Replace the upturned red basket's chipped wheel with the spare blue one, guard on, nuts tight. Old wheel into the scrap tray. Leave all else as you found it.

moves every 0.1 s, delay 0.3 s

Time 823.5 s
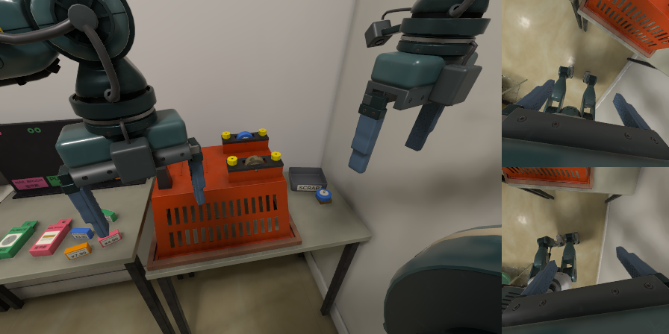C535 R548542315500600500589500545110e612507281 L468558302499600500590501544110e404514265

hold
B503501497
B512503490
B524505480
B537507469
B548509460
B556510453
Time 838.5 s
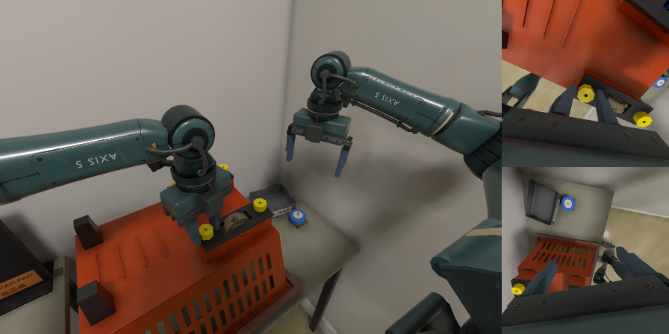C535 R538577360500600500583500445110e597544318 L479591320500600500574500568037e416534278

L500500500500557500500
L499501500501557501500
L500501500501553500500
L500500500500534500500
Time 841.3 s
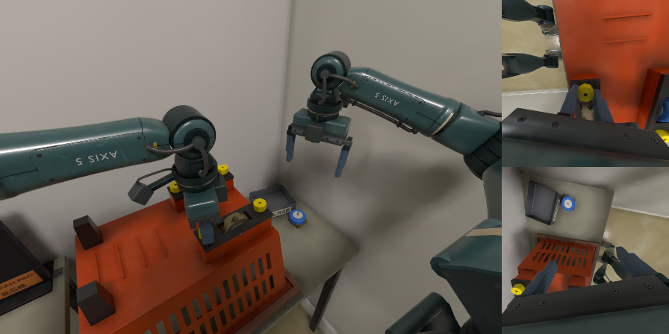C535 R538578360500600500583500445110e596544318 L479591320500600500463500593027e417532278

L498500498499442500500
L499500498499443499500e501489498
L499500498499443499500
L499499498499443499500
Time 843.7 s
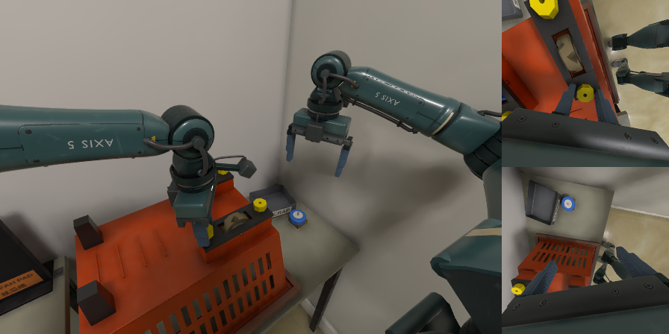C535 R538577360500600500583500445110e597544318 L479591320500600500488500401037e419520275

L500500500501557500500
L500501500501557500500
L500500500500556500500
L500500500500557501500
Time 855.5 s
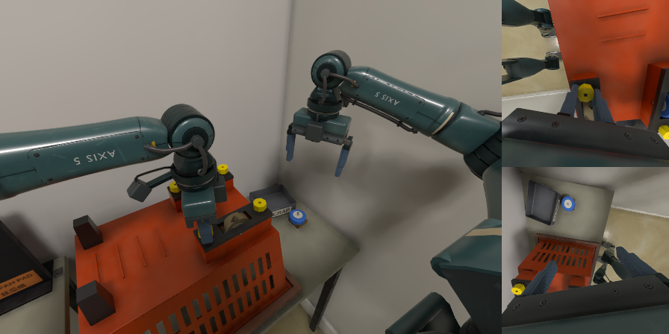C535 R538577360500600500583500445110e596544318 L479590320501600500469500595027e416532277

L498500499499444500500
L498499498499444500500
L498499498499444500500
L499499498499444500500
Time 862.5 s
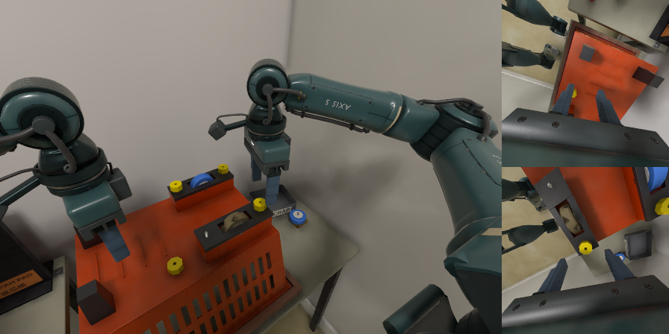C535 R507578339500600500469500595070e579541329 L447578305500600500434500576042e389527257

R500500500
hold
hold
hold
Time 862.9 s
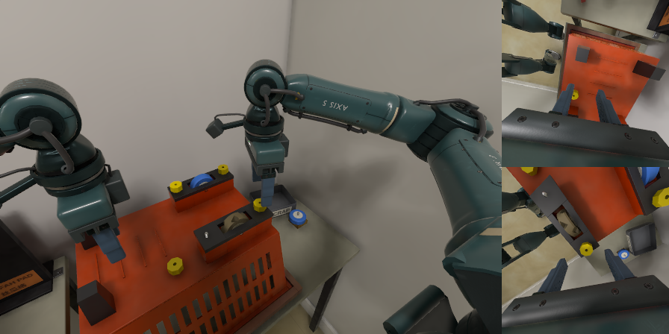C535 R506578339500600500481500598070e578541329 L447578305500600500444500583042e389527257

R500504501500500500472
R499509501
R499516501500499500500
R499519502
R499520501
R500518501
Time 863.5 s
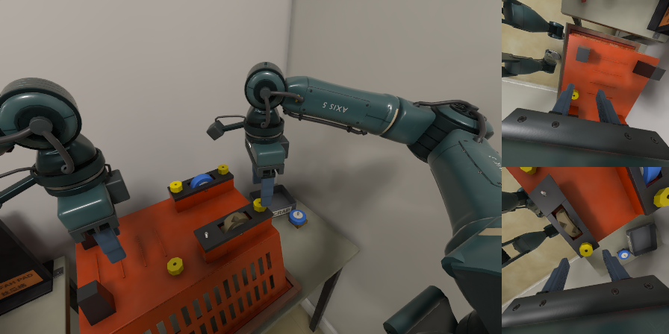C535 R506580339500600500480500598057e578542329 L447578305500600500444500583042e389527257

R500514500
R500510500
R500505500
R500502500
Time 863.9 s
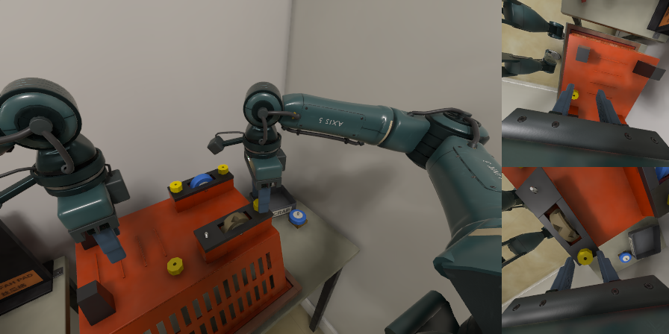C535 R505586339500600500480500598042e579545329 L447578305500600500444500583042e389527257

hold
R500500500500500501481
hold
hold
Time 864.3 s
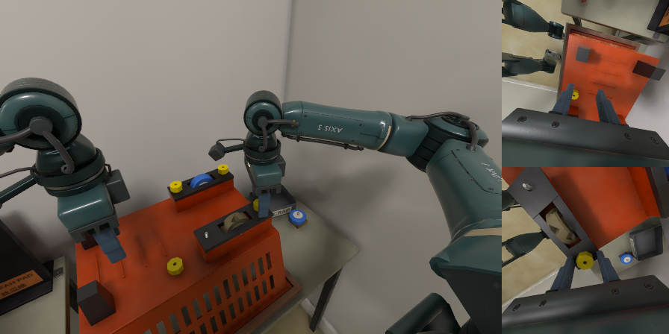C535 R505590340500600500480500598042e579546329 L447578305500600500444500583042e389527257

hold
R500500500
hold
hold
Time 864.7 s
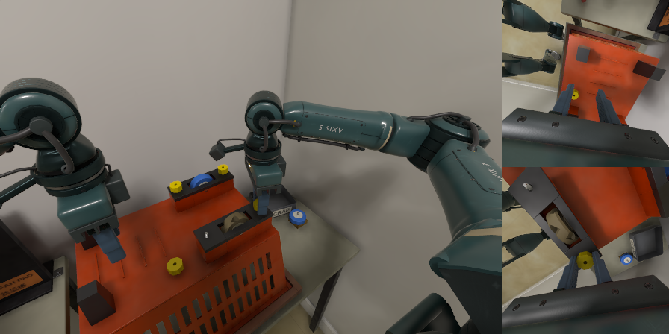C535 R505590339499600500479500598027e579546329 L447578305500600500444500583042e389527257

hold
R500500500500477500500
R500500500500454500500
R500500500500443500500
R500500500500443500500
R500500500500443500500
R500500500500443500500e501499500
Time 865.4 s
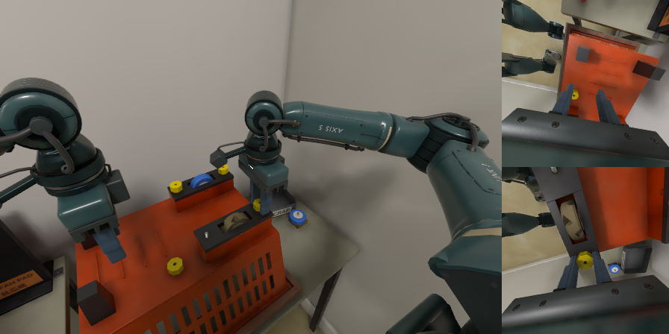C535 R506590339499600500450500587027e579547329 L447578305500600500444500583042e389527257

R500500500500442500500
R500500500500443501500
R500500500500443501500
R500500500500442501500
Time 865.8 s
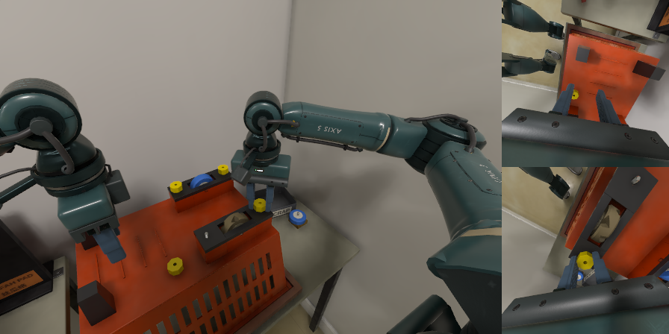C535 R505590339500600500401500513027e579547329 L447578305500600500444500583042e389527257

R500500500500442501500e500497500
R500500500500442501500
R500500500500443501500
R501500500499443501500
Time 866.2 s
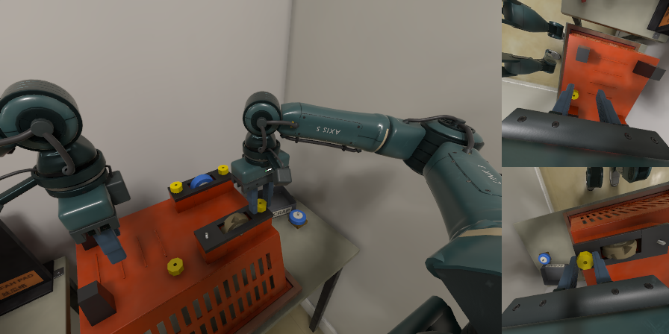C535 R505590340501600500417501444027e579548329 L447579305500600500444500583042e389527257

R501500500499442501500
R501500500499443501500
R500500500499443501500
R500500500499443501500
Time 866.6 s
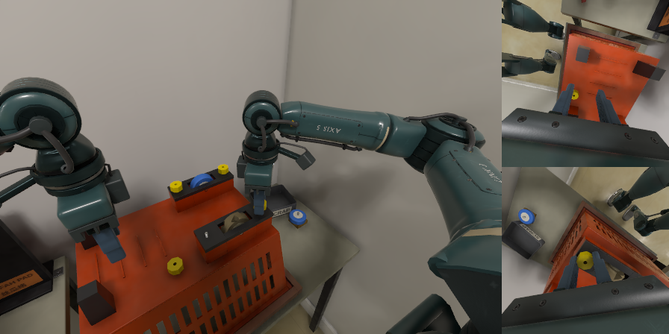C535 R505590339501600500495500400027e579547329 L447578305500600500444500583042e389527257

R500500500499442501500e500497500
R501500500500442500500
R500500501500443500500
R500500501500443500500
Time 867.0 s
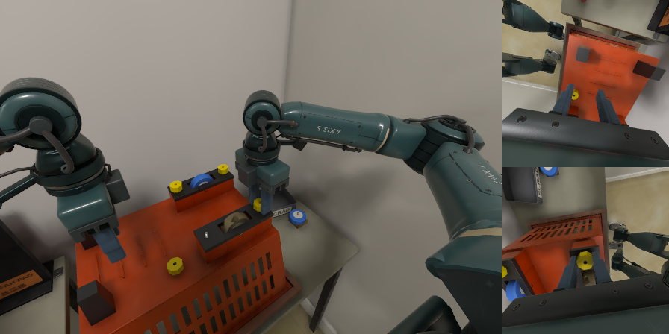C535 R505590339501600501569500428027e579548329 L447578305500600500444500583042e389527257

R500500501500442501500 L500500500
R500500501500442501500
R500500501500442500500
R500500501499443501500e502498499
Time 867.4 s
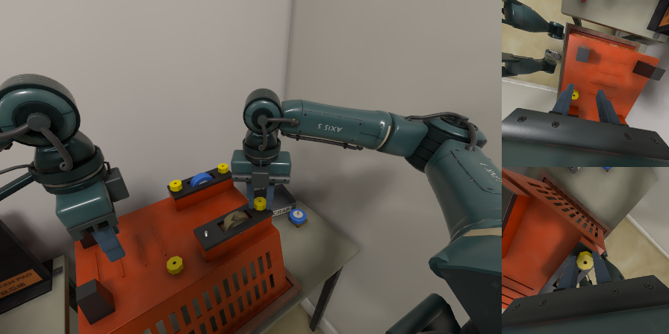C535 R505589340500600501600500491027e579547329 L447577305500600500444500583042e389526257

R500500501499443501500
R500500500500446501510
R500500500500465500500
R500500500500486500500
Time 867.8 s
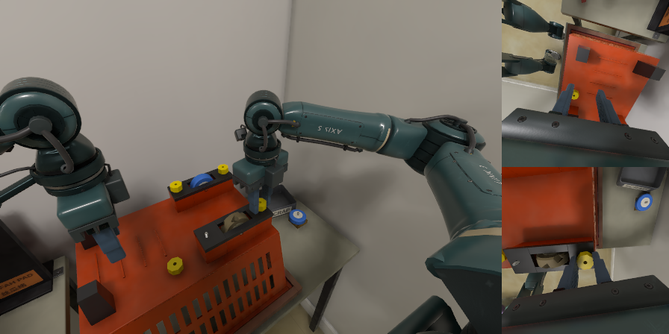C535 R505590339500600501574500567027e579548329 L447578305500600499444500583042e389527257

hold
hold
hold
R500500500500522500500
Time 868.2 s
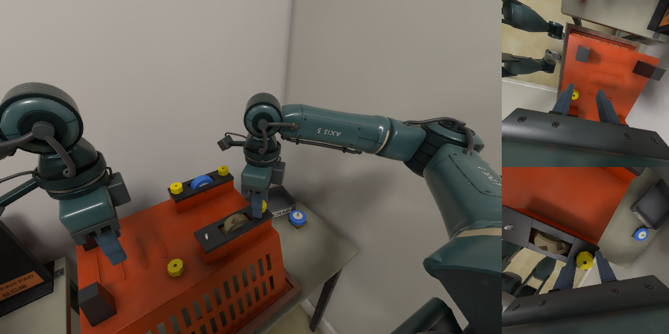C535 R506591339500600501531499595037e579549329 L447579305500600500444500583042e389527257

R500500500500544500500
R500500500500555500500
R500500500500556500500
R500500500500557500500
R500500500500557500500
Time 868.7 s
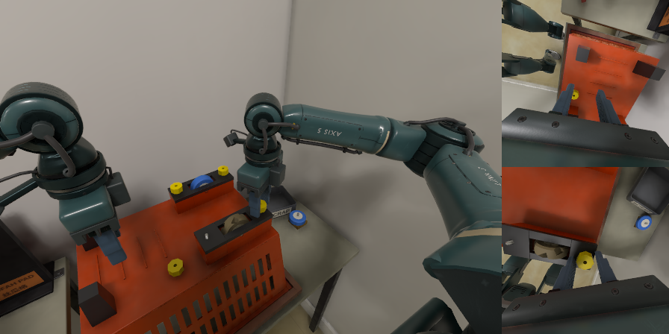C535 R506591340500600501558499581037e579549329 L447579305500600500444500583042e389527257

R500500500500556500500e501496500
R500500500500556500500
R500500500500556500500
R500500500499556500500
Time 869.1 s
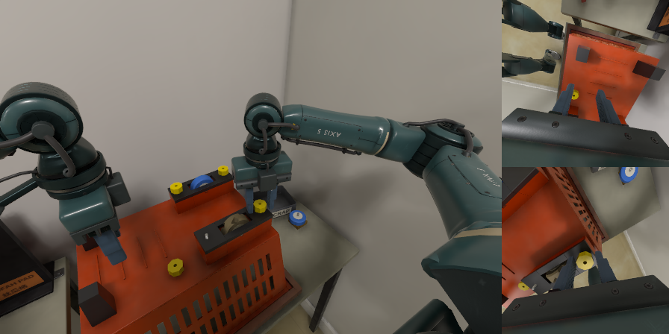C535 R506591339500600501599500515037e579549329 L447579305500600500444500583042e389527257

R500500500500556500500
R500500500500556500500
R500500500500556500500
R500500500500557500500
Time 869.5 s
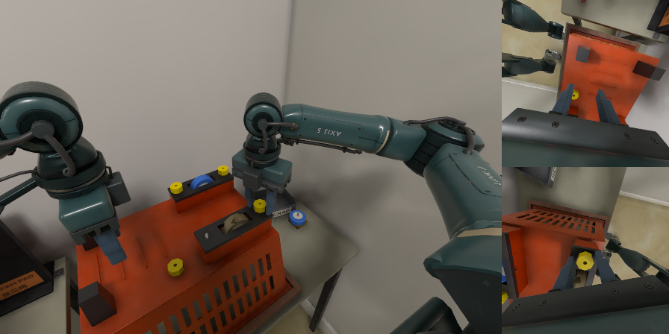C535 R506591339500600500579500439037e579549329 L447579305500600500444500583042e389527257

R500500500500557499500
R500500500500556499500e501498500
R500500500500556500500
R500500500500556500500
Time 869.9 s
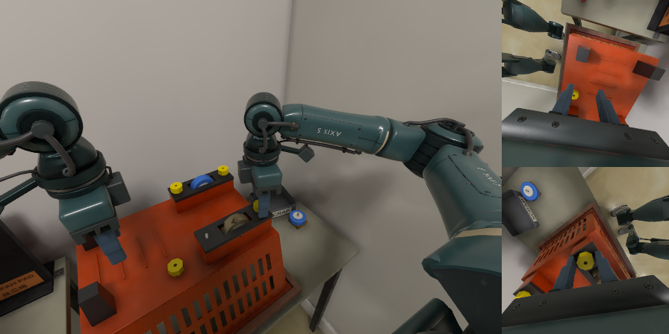C535 R506591340500600500511500401037e579549329 L447579305500600500444500583042e389527257

R500501500500556500500
R499500500500556500500
R500500500500556500500e500497500
R500500500500556500500
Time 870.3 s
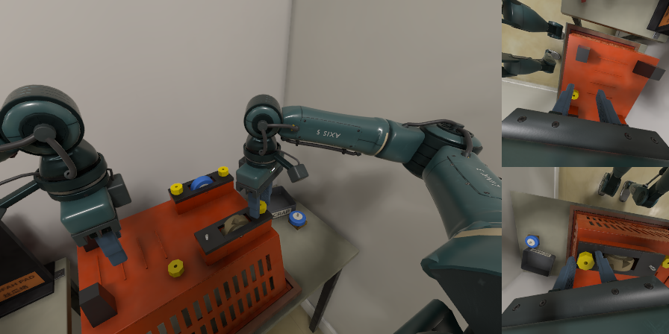C535 R506592339500600500436500423037e579550329 L447580305500600500444500583042e388528257

R500499500500556500500
R500500500499556499500
R500500500499556499500
R500500500500557500500
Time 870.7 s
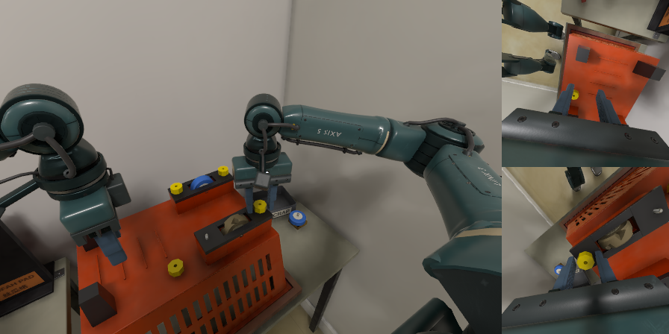C535 R505591340500600500400500492037e579549329 L447580305500600500444500583042e388528257

R500500500500556500500
R500500500500552500500e500497500
R500500500500534499500
R500500500500514500500
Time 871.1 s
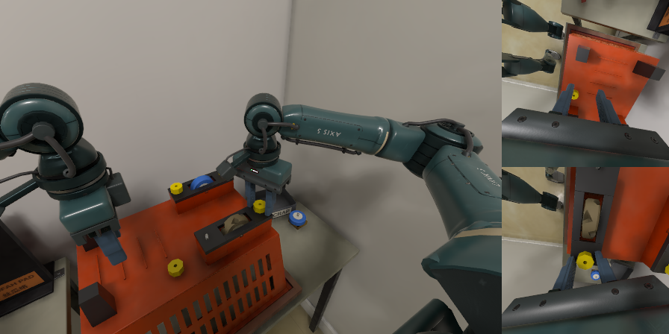C535 R505591339500600500425500566037e579549329 L447579305500600500444500583042e389527257

R500500500
R500500500500500500487
hold
hold
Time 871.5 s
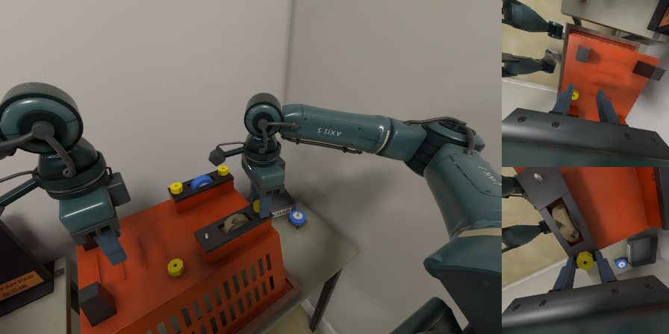C535 R505591340500600500466500594037e579549329 L447579305500600500444500583042e389527257

hold
R500500500500496500500
R500500500500477500500
R500500500500457500500
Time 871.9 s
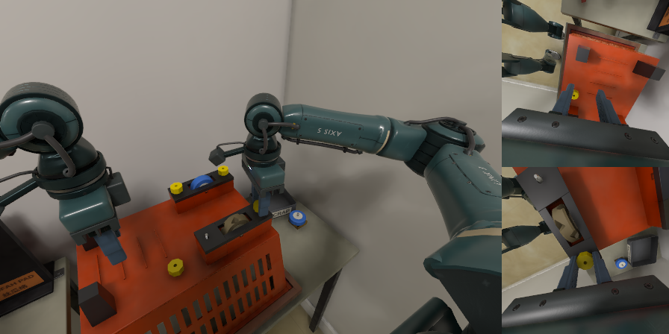C535 R505591339500600500466500594027e579549329 L447579305500600500444500583042e389527257

R500500500500446500500
R500500500500444500500
R500500500500444501500
R500500500500444501500
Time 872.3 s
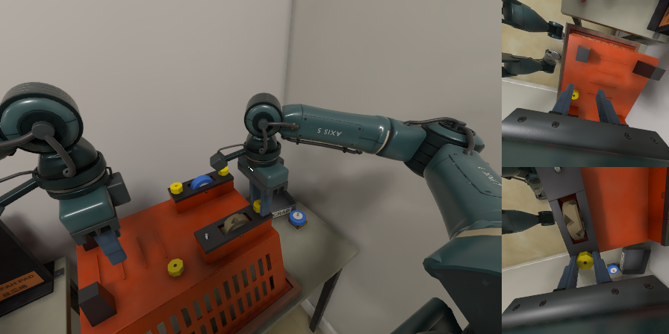C535 R505591339500600500440500580027e579549329 L447579305500600500444500583042e389527257

R500500500500444501500
R500500500500444501500e500496500
R500500500500443501500
R500500500500444501500
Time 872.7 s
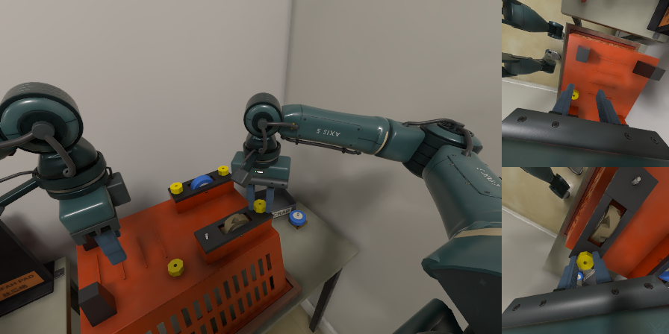C535 R506591339500600500401500513027e579549329 L447579305500600500444500583042e389527257

R500500500500444501500
R500500500500444501500
R500500500499444501500
R500500500499443501500
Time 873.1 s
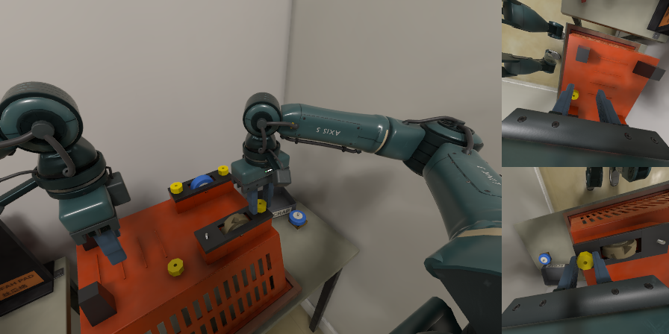C535 R506591339501600500422501437027e579548329 L447579305500600500444500583042e389527257

R500500500499444501500
R500500500499444501500
R500500500499444501500e503498499
R500500500499444500500
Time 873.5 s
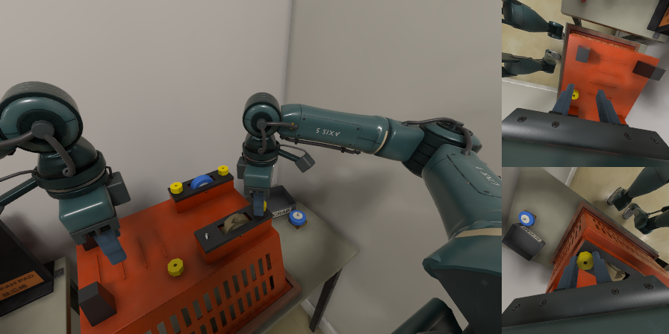C535 R505591340501600501491501400027e578549329 L447579305500600500444500583042e389527257

R500500500500443500500
R500500500500443500500
R500500500500444500500
R500500500500444500500
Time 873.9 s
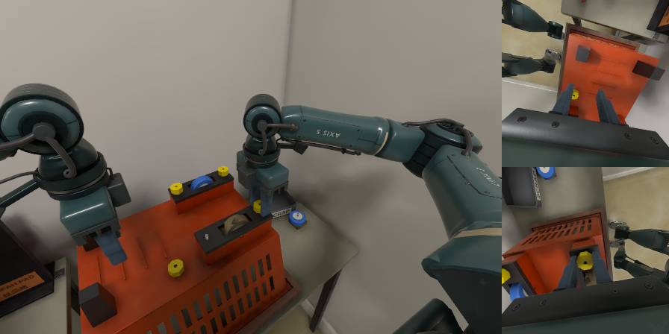C535 R505592339501600501565500424027e579549329 L447580305500600500444500583042e389528257

R500500500500443500500
R500500500499444500500
R500500500499444500500e502496500
R500500500500444501500
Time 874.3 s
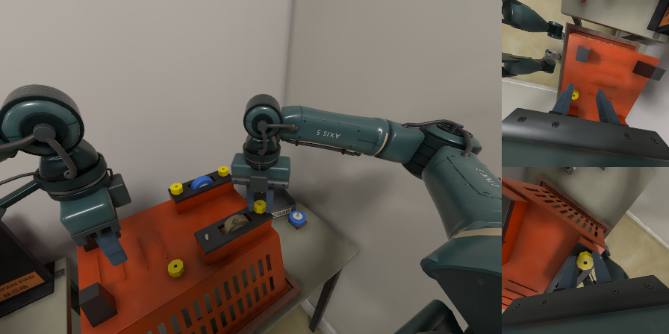C535 R505591339500600501600500494027e579550329 L447580305500600500444500583042e388528257

R500500500500444501500
R500500500500448501510
R500500500500465500500
hold
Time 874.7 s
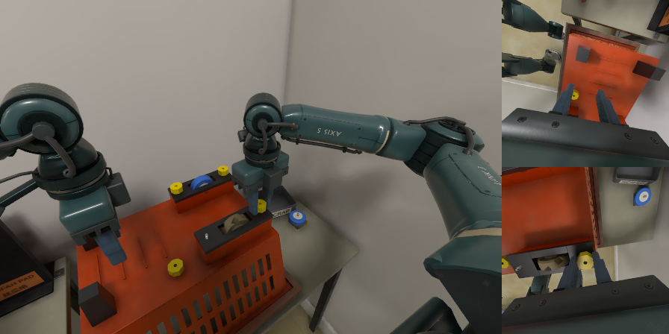C535 R505591340500600501573499568027e579548329 L447579305500600500444500583042e389527257

hold
hold
hold
R500500500499522500500
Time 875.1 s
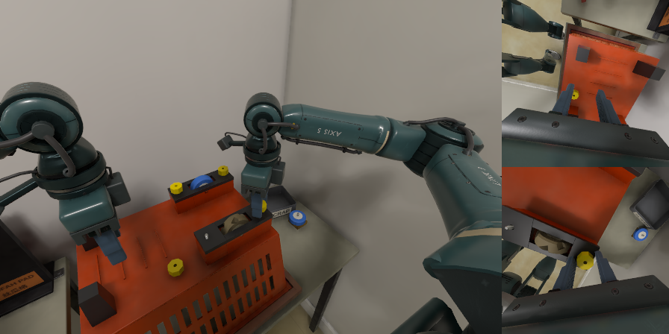C535 R505591339500600501531499595037e579549329 L447579305500600500444500583042e389527257

R500500500499545500500
R500500500500556500500
R500500500500557500500
R500500500500557500500
R500500500500557500500e500497500
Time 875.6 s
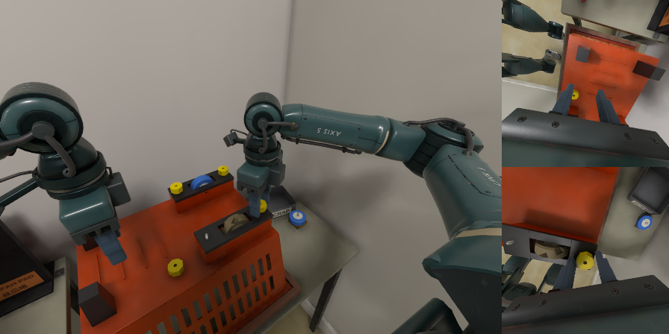C535 R505591340500600500558500581037e579549329 L447579305500600500444500583042e389527257

R500500500500557499500
R500499500500557500500
R500500500500557500500
R500500500500557500500
